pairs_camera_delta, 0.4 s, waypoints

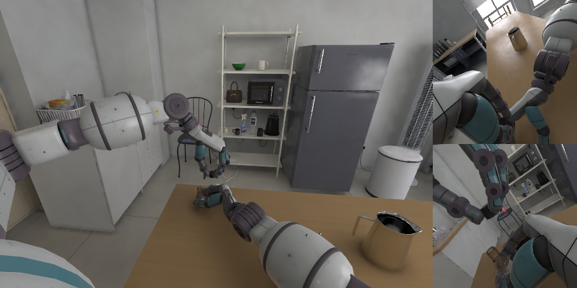R -60 205 783, -85 22 47, 37 -37 85, 24, tips 22 36 153, 30 79 154, 6 81 154. L -16 97 725, 0 92 40, -100 0 1, 13, tips 21 -42 153, 30 -74 154, 5 -76 154. Camera 531, 0 -92 -40

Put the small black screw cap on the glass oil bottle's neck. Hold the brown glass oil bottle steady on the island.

R: position x=+1 y=+2 z=+1 rotation rx=-0.1 ry=+0.0 rz=+0.1 grip=-15 thumb thumb_x=+3 thumb_y=+30 thumb_z=-10 index index_x=-1 index_y=-20 index_z=-7 middle middle_x=+0 middle_y=-11 middle_z=-4 | L: position x=-43 y=+13 z=+19 rotation rx=-0.1 ry=-16.6 rz=-6.9 grip=-13 thumb thumb_x=+1 thumb_y=-8 thumb_z=-2 index index_x=+0 index_y=+6 index_z=-2 middle middle_x=+1 middle_y=+3 middle_z=-1
